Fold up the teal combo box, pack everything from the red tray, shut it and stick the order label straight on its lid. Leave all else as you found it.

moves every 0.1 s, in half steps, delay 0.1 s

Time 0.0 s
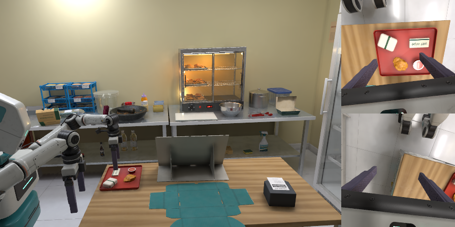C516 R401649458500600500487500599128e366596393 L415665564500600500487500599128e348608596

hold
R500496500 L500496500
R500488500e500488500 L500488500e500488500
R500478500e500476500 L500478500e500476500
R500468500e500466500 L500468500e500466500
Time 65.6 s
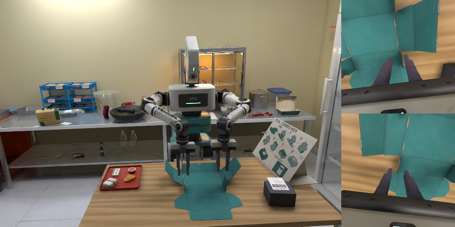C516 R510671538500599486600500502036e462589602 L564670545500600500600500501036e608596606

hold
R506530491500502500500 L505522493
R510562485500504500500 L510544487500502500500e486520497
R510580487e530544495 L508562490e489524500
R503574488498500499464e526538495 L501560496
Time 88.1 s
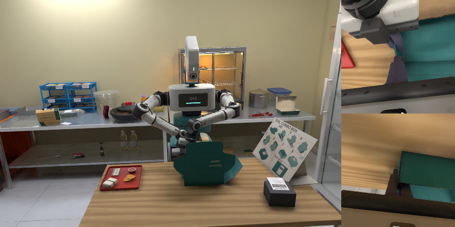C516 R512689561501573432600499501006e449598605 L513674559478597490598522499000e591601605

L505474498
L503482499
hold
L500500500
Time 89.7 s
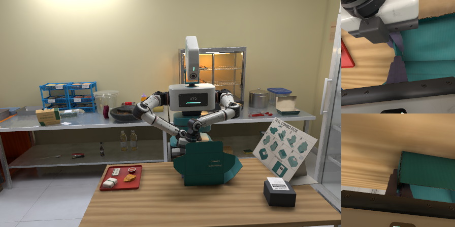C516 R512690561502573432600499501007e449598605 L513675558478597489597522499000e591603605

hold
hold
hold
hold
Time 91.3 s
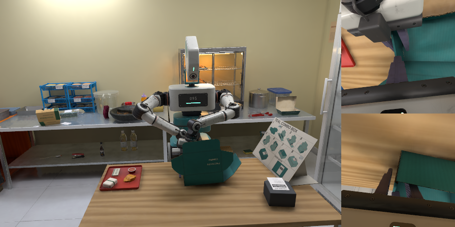C516 R512689562501573432600499501036e449598605 L512675558477597489597523499000e591603605

L507488505
L503470503
L503456503
L505458504e507472498
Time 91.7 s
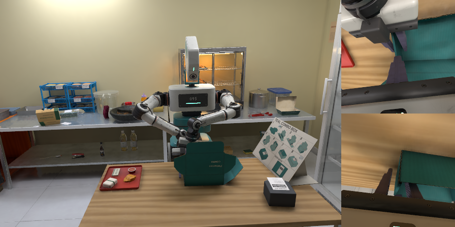C516 R512689561501573432600499501036e449598605 L514671558479597489598521499000e592600605

L504476501
hold
L500502500
hold
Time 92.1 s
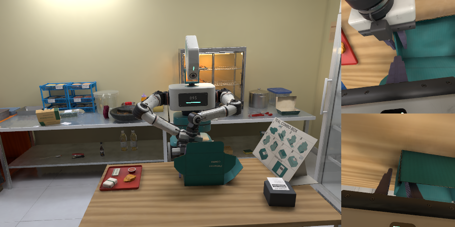C516 R512689561501573432600499501036e449597605 L514666559479597489598521499000e593597605

L506496500500502500510
L538480502497502501508
L577464502497500501514
L610468504495500502500e611480513
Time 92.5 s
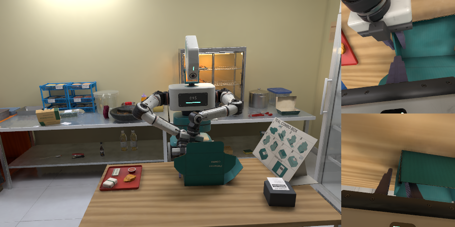C516 R512689561501573432600499501036e449597605 L520663559479597488598521498000e602595605

L626482507495500502523e625488525
L635490508497500503500e630500540
R500500500506500502497e505488498 L637490506497502503508e620498549
R499500504531500503500 L637490506495502502500
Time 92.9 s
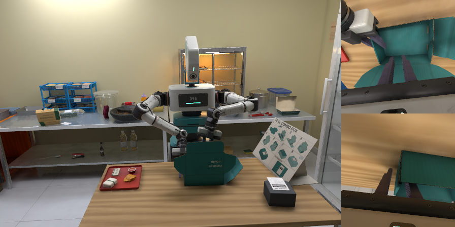C516 R512689561501574432600500501036e449597605 L547659560476596484597524497031e630594613

R498500506558502501500e476484508 L637490506495500502509
R499496508569502499500e473512509 L637492506497500501500
R500498511567500498500e498514499 L631496506497502503500
R503498508542498497497 L616504505497504518500
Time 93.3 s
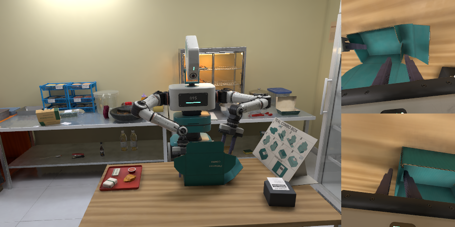C516 R512689562499595467600501500033e447596606 L577657562474595480597525495040e651595629

R505498504 L599510504500506532500
R500502504502500501497 L587524504502508539500
L572536502499510540500
R500504500500500500497 L543562500499506525500
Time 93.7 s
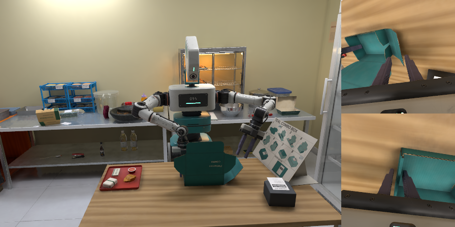C516 R512688563500598479600500501027e448596606 L598660563451585482587548491040e663602645

L509584499499502508500e497526501
R498504499500500500497 L474590501e489522485
L459580501
R500504500500500500497 L470548499
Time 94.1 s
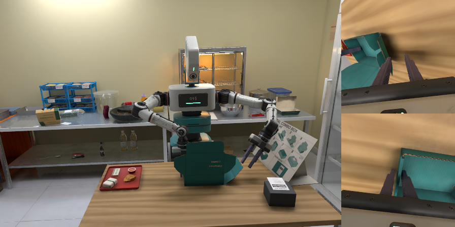C516 R512689563500598479600500501021e448597606 L598677563444581482583555489040e661608644

R502504501 L489516500
R502502501500500500497
R500500500
R498500499500500500497
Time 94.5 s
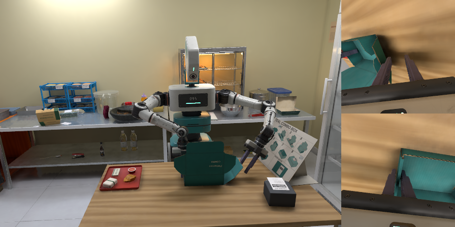C516 R512689563500598479600500501015e448597606 L596681563444581482583555489040e660609643

hold
R500500500500500500497
hold
R500500500500500500497
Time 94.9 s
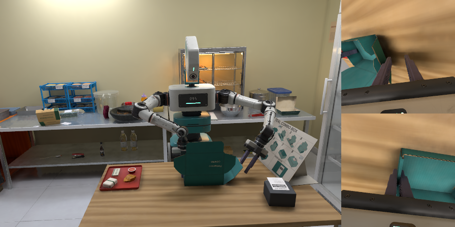C516 R512689563500598479600500501008e448597606 L596681563444581482583555489040e660609643

L489490500501498498500
L477476499500498494524
L466466499500498483500
L461458500500494472500
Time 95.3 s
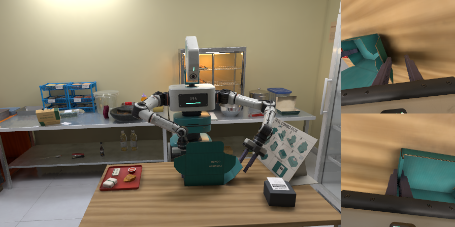C516 R512689563500598479600500501006e448597606 L593678563447583482585552490040e660606641

R500500500500500500508 L451458500501492466500
L435464500501492464500
L425478501501492466500
L425492501500494468500
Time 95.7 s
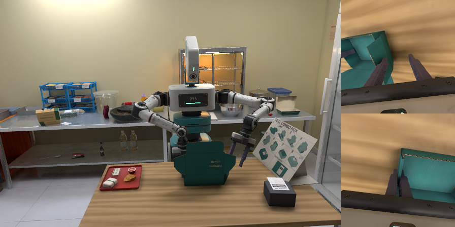C516 R512689563500598479600500501006e448597606 L580669563471594479596528495064e650599628

L439506502502494468500
L456514502502492468500e421482439
L466522504500494472500e425486451
L471526502499496474500e426496458
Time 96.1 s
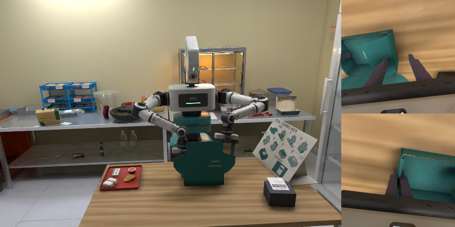C516 R512689563500598479600500501006e448597606 L568671563496598479600504500064e633595615

L478536502501496477500e433504467
L483544500499496480492
L497548497485496488500
L512550496468498494474
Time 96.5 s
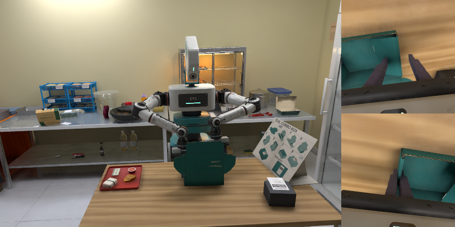C516 R512689563500598479600500501006e448597606 L564678563513596477599488503064e622597610

L516534493454502503500
L511516494448506512464
L504506495450510517500
L505504493456510515490
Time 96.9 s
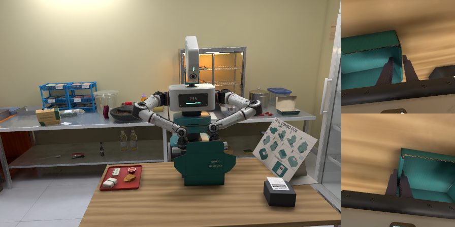C516 R512689563500598480600500501006e448597606 L566684562508583445600494504018e632603614

L501506496471506508500e524522516
L503508499489502502500
hold
hold
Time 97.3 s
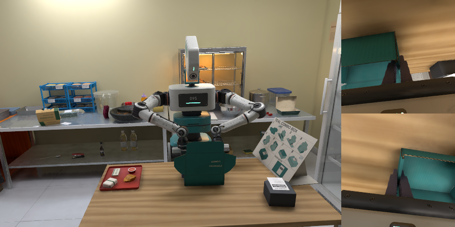C516 R512689563500598480600500501006e448597606 L566685562500573431600501500011e635606617

L503502499501500498497
L503504499
L500506500
L500508500
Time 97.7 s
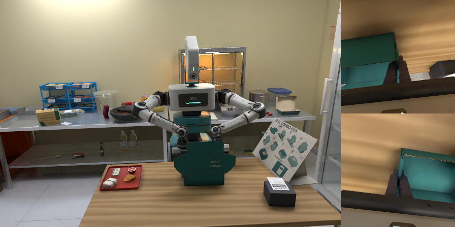C516 R512689563500598480600500501006e448597606 L566685562500573431600500500006e635606617

L500510500
L500512500
L500512500
L500514500
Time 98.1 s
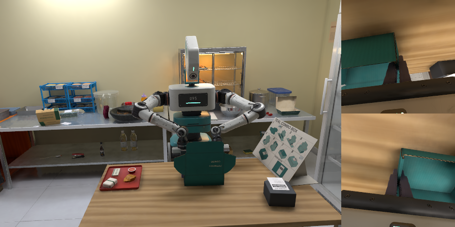C516 R512689563500598480600500501006e448597606 L566686561500572431600500500007e634607617

L500514500
L500514500
L500514500
L500514500
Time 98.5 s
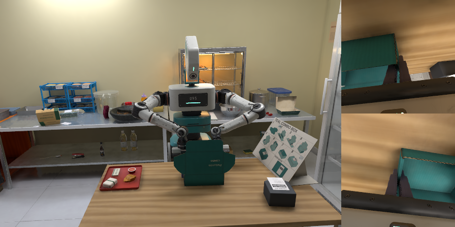C516 R512689563500598480600500501006e448597606 L566687561500572431600500500007e634607616

L502514501
L502516501
hold
L500516500
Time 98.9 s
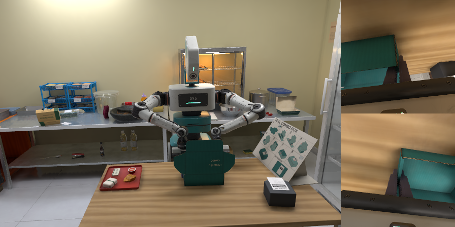C516 R512689563500598480600500501006e448597606 L566688561500572431600500500007e634608617

hold
L500516500
hold
hold
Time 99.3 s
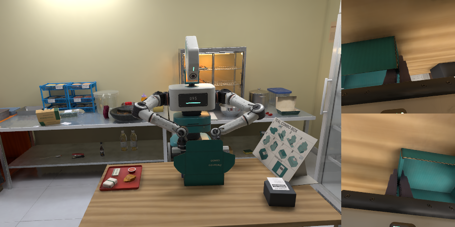C516 R512689563500598479600500501006e448597606 L566689561500573431600500500007e634608616

L502510501
hold
R501500498500500500524 L502510501500500500523
R500500500 L500504500
L500500500
R497500501 L498496499
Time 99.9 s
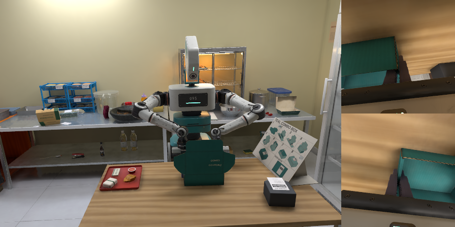C516 R512689563500598480600500501006e448597606 L566689562500573432600500500019e634609617

R497496501 L498492499
hold
L501498498
hold
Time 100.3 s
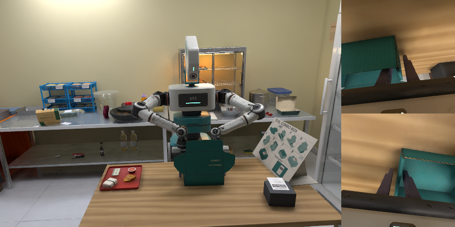C516 R512689563500598479600500501030e447596606 L566688561500573431600500500030e634608617

hold
hold
hold
R502448501 L501482503515500500500
R497398501 L502466505530500501500e504444495
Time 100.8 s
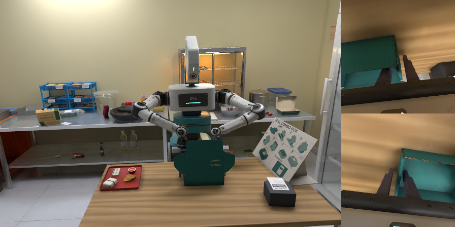C516 R512685564500598480600500501030e447594606 L566687561501576435600500500030e634606616

R471390508 L500456504536500501500
R439414519502500501500e439450534 L499458504537500499500
R403446529504500500500 L499458504537500499500
R378478538506500500503 L500458506536500501500
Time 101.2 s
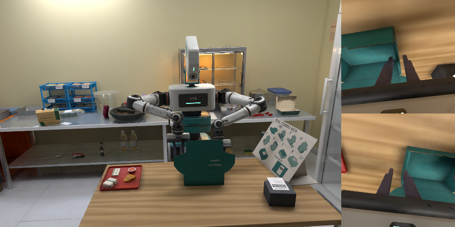C516 R500666567500598480600500501030e433584614 L567677562500590457600500500030e634594615

R368496541 L498458506536500501500
R366504540504502501514e402508591 L498452506534500501500
R364512539504504501500e415510596 L493426506522500500500
R366518540502504501511 L491402505506502500500
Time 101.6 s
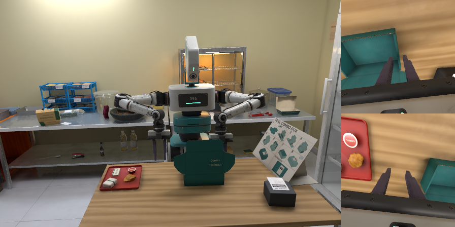C516 R471666576500598482600499499044e412587633 L566665563499598478600501500030e631587614

R368520541502504501500 L503408499499514502500e512458513
R369522539501506503511 L513428488496528505500
R368522536501506503500 L520454482493544508500
R377520535 L523472481489556511500
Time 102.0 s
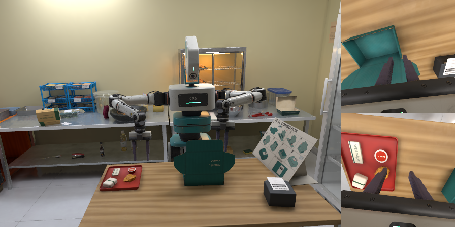C516 R442671584500599483600499496066e399593657 L568648561491597476598504479030e637582618

R425512522 L523482479489560511500
R476504508499502502500 L525484473487562510503
L528486472487562512500
L530484473489562513500e526518521
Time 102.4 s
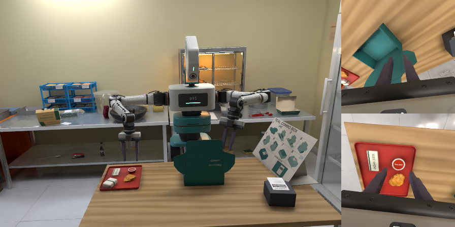C516 R432672587500598483600500495066e398595665 L573644556472593476578508437030e646587625

L530484473489562511500
L528484472487564510500
L528486472487564512500
L529486475487562512500
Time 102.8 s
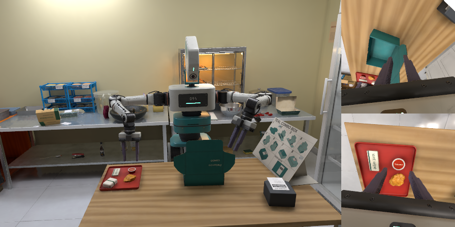C516 R432672587499598483600500495066e398595665 L580641550454588487539507408033e646592625

L529486475487562510500
L525486473487558510500
L515492484491536505500
L506498496
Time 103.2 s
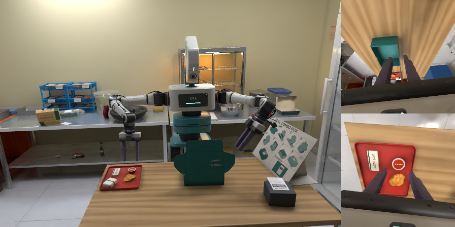C516 R432672587499598483600500495066e398595665 L585638546445583500501501400033e638594618

L503500499498502499500
hold
hold
R500534500500498500500 L500500500
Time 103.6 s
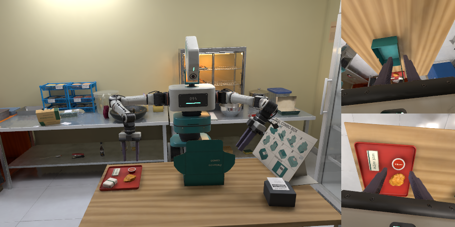C516 R432672587499598483600500495066e398595665 L585638546445583500500500400033e638594618

R499566502
R499566502
R500550500
R500544500
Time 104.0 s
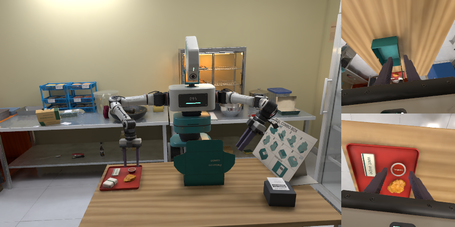C516 R432685587499599483600500496066e398596662 L585638546445584500500500400033e638594618

R499542502500500500497
R500526500e500498489
R500508500e500496496
R500500500500500500497e500496500
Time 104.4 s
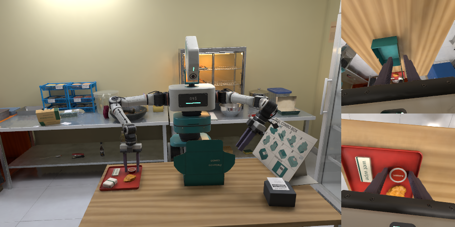C516 R432691587499599483600500496063e399596660 L585638546445584500500500400033e638593618

hold
R500500500500500500497
hold
R502498501500500500497
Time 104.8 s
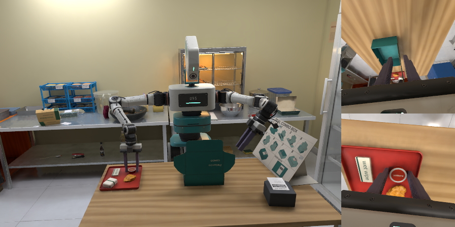C516 R432691587499599483600500496058e399596660 L585638546445584500500500400033e638593618

hold
R500500500500500500497
hold
R500500500500500500497
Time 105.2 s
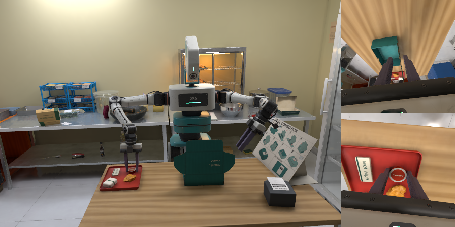C516 R432691588499599483600500496052e399596660 L585638546445584500500500400033e638593618

R500500500
R500500500500500500497
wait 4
R501468498
R508436497
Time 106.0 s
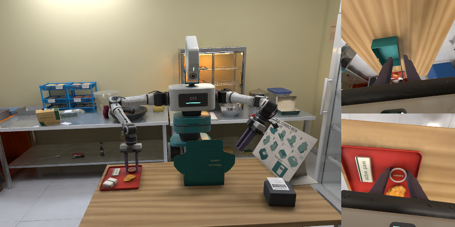C516 R432688587499599483600500496050e398596661 L585638546445584500500500400033e638593618

R541430488500498500500
R577442479
R603452467500498500500e527474420
R616460466500496500500
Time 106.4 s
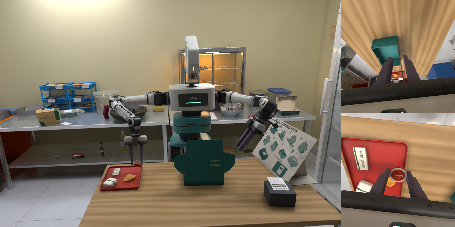C516 R447675583500598483600500497050e401593652 L585638546445584500500500400033e638593618

R619462465500496500500
R620466468
R620468468501498498500e570472405
R623476471501496498500e576474411
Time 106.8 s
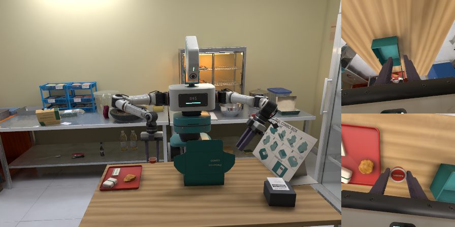C516 R473667576499599483600500499050e414587631 L585638546445584500500500400033e638593618

R627488477e581482418
R628500486e593490422
R628508490
R628512490
